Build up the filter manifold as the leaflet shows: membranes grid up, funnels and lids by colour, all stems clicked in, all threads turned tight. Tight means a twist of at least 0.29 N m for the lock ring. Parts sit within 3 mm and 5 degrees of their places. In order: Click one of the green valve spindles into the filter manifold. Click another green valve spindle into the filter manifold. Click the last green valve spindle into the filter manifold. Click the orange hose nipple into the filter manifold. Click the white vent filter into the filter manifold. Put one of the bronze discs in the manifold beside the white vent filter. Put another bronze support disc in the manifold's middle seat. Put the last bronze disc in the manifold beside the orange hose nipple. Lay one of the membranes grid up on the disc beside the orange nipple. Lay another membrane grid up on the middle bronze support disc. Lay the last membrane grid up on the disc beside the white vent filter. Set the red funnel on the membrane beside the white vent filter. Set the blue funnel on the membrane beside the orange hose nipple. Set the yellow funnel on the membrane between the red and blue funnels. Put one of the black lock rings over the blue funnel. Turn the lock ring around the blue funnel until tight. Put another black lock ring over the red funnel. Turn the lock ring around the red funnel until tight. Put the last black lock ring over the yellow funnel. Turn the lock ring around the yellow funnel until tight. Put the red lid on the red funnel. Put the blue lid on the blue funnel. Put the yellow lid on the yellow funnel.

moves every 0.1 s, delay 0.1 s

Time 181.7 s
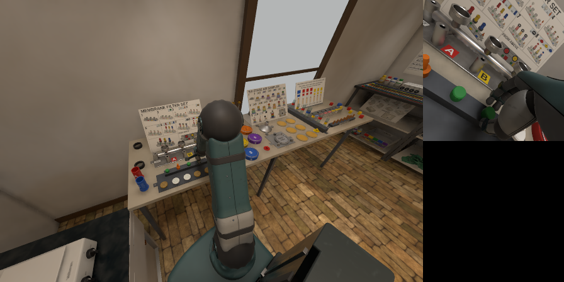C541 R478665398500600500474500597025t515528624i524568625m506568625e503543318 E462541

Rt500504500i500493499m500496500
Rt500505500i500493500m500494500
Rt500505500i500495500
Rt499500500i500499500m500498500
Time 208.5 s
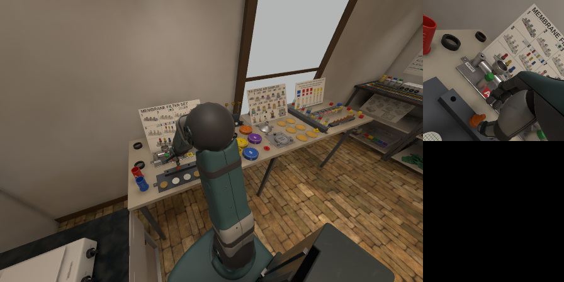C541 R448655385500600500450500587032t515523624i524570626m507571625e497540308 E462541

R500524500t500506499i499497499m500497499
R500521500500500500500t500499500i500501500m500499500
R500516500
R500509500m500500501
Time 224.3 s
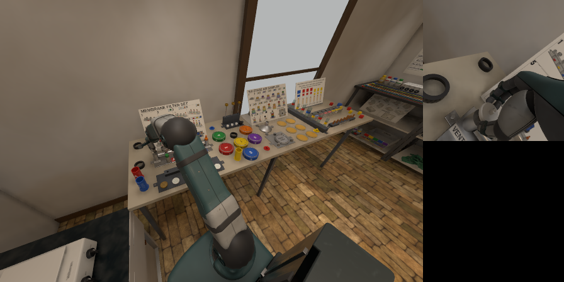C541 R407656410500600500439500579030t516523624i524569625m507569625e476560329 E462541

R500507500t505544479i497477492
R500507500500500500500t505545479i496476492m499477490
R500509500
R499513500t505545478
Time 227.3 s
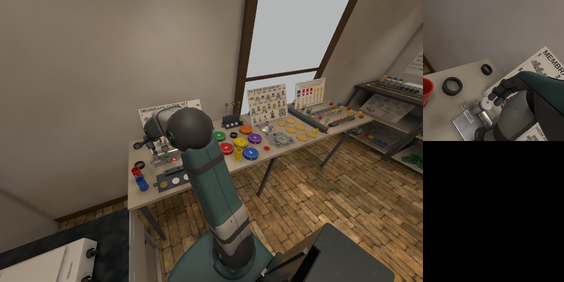C541 R417639391499600501437499577051t515514624i524580625m507580625e488544311 E462541

R522504454499497499500
R521509456499497500500
R518521460499498500500
R515532466499498500500
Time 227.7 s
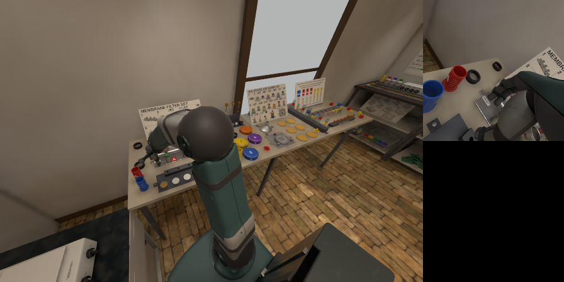C541 R427640372500600501433499574051t515514624i524580625m507580625e497537298 E462541

R512540475499498499500
R509543481499498499500
R505538488
R503528493
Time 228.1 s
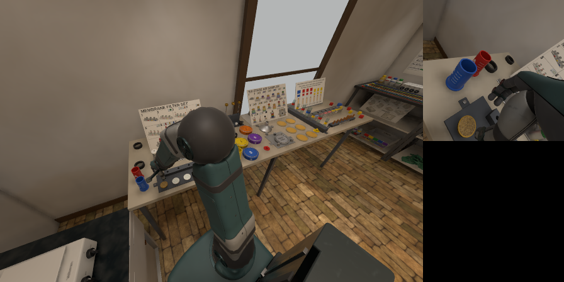C541 R432656360500600500431500572051t515514624i524580625m507580625e495538299 E462541

R501515497
hold
hold
hold
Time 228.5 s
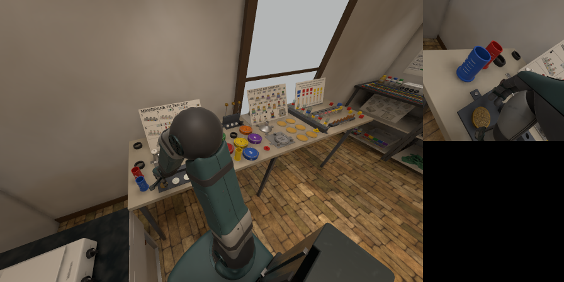C541 R433664358500600499431501572051t515514624i524580625m507580625e491540303 E462541

R500500500
R500502500t500501500
R500509500501500501500t501507500i500497500m500497500
R501517501502500502500t500501500i500499500m499500500
R501520501t501509499i499495499m500496499
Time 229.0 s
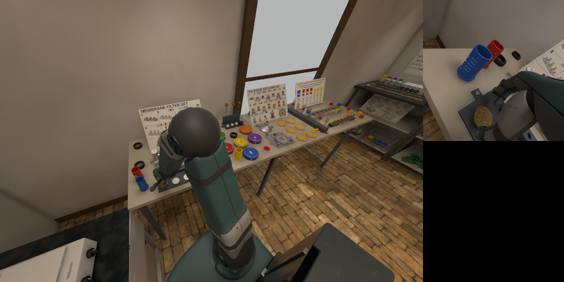C541 R433666358499600501431499572047t515517624i524579625m507578625e490540304 E462541

R500518500t500499500i500499500m500500501
R500511500
Rm500501501
Rt500496501
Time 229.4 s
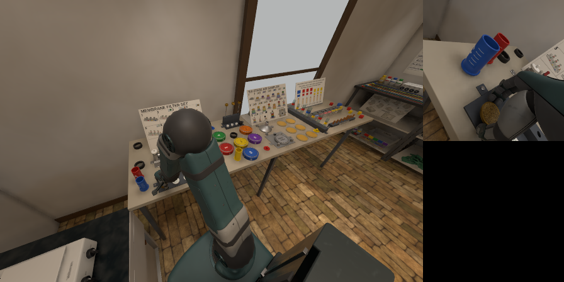C541 R433672359499600501431498572043t516519624i524577625m507577626e486543308 E462541

Rt499496501
R501502499t499495501m500501500
R501499499
R501496499t499495500
R500496500t500499500
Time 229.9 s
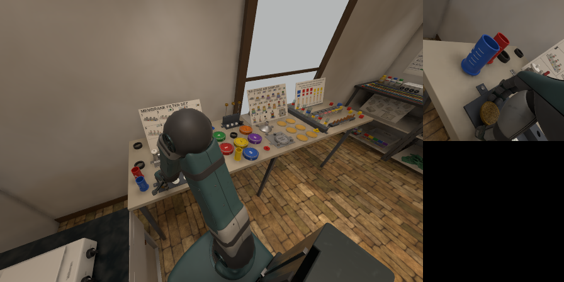C541 R433671358499600501431498572048t515515625i524577625m507578626e487543308 E462541

Rt500501500
Rt500506500i500495500m500495500
hold
Rt500505500i500495500m500495500
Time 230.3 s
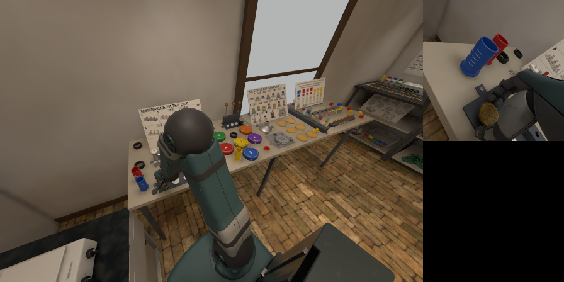C541 R433671358499600501431498572044t515517625i524575625m507576626e487543307 E462541

Rt500505500i500495500m500494500
Rt500505500i500496500m500495500
Rt500500499i500495500m500497500
Rt500504499i500499500m500498499
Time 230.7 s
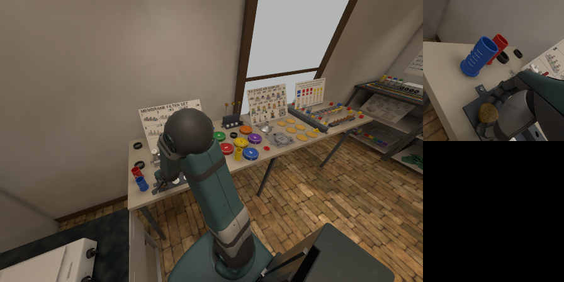C541 R433671358499600501431498572035t515520625i524570625m507571626e487543307 E462541

Rt501508498i499498499m500497498
Rt501513498i499497499m500496498
hold
Ri500496499m500495498
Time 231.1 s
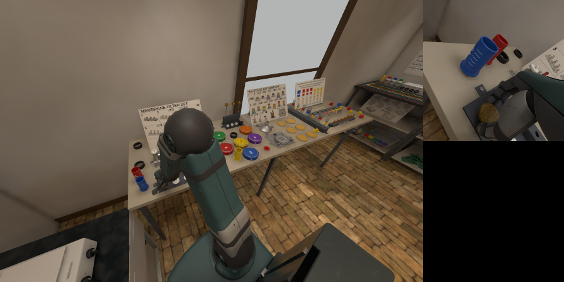C541 R433671358499600501431498572034t515521624i524570625m507571625e487543307 E462541

hold
Rm499494499
hold
hold
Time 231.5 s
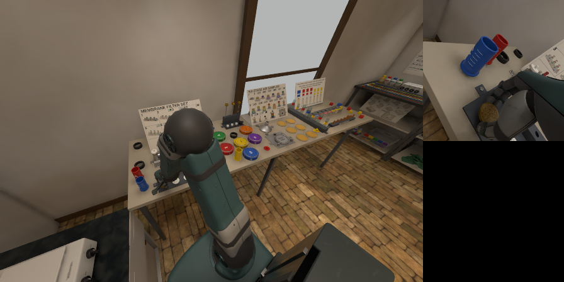C541 R433671358499600501431498572034t515522624i524570625m506571625e487543307 E462541

R500488503499500499500
R499476507499501499500
R497468517499502499500
R495467528499504499500
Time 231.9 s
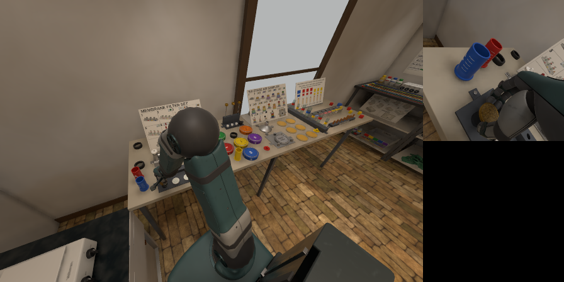C541 R433664361500600500432499573033t515522624i524570625m506571626e490541305 E462541

R493471538500505500500
R493474543500505500500
R493476545500505500500
R493477545501505500500
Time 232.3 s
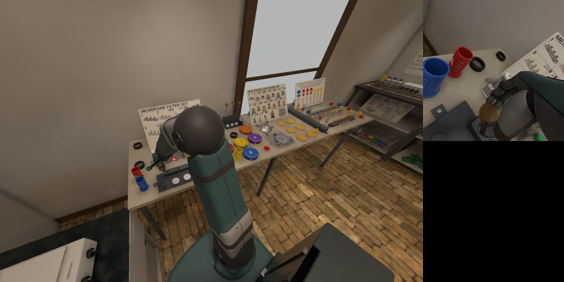C541 R429652377500600499437501578033t515522624i524570625m506571626e492540305 E462541

R493480546501504500500
R493483547501504500500
R493488549501504500500
R493494549500504500500
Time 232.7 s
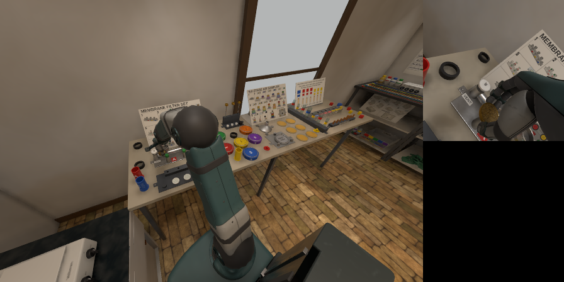C541 R426644397500600500442500582033t515522624i524570625m506571626e490544313 E462541

R493502547500504500500
R493510542501503501500
R496518527501502501500
R499521511t499510498i499495499m501494498
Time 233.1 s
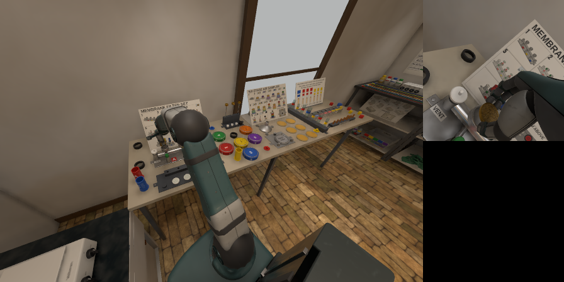C541 R423646415500600499446501584033t515522624i524570625m506571626e485553325 E462541

R501514502
R501505499
hold
hold
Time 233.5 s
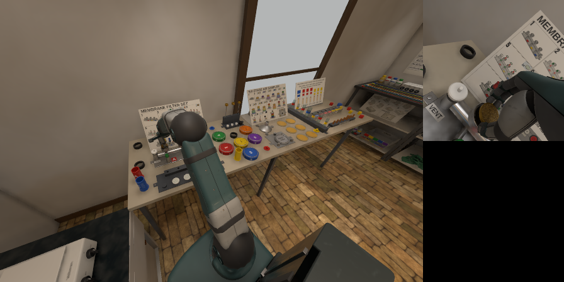C541 R423651417500600500447500585033t514522624i524570625m507571626e483556328 E462541

R500501500501500501500
R500502500502500501500
R500503500
R500503500t501507499i499497500m500496499
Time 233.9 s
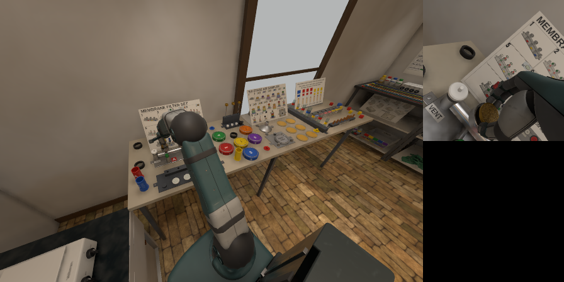C541 R423651417499600501447498585033t514522624i524570625m507571626e483556328 E462541

Rt500502500i500499500m500498500
Rt500499500i500501500m500501500
R500501500500500500500t500497500i500503500m500503500
Rt500497500i500504500m500504500
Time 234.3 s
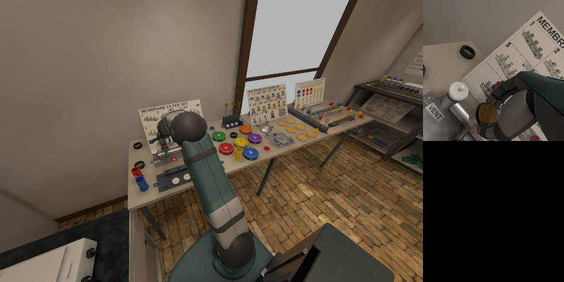C541 R423652417499600502447498585036t514520624i524571625m507571625e483556328 E462541

hold
Rt500499500
Ri500501500m500502500
Rt501500500i500501500
Ri500501500
Ri500501500
